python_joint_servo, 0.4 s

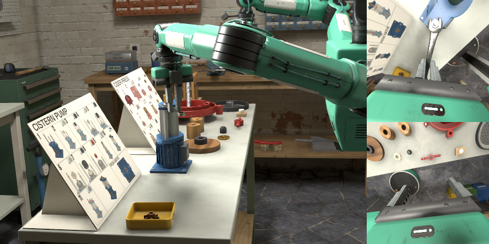R joints 6 115 9 101 -62 100 -166, 429 -547 322, 0 0 -100, 0 -100 0, 110. L joints 113 34 -101 93 -69 91 -4, 595 152 229, -2 -1 -100, -88 -48 3, 12. Torso joints 578. Base. Camera 294 1576 521, 19 -96 -23, -98 -18 -4
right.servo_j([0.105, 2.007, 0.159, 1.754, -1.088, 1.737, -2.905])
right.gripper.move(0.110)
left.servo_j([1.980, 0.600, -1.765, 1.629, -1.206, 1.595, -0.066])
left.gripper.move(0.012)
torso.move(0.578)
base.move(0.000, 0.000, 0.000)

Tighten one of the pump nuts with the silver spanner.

right.servo_j([0.087, 2.012, 0.165, 1.747, -1.086, 1.730, -2.910])
left.servo_j([1.906, 0.531, -1.714, 1.406, -1.290, 1.643, -0.763])
left.gripper.move(0.000)
base.move(0.000, 0.000, 0.001)
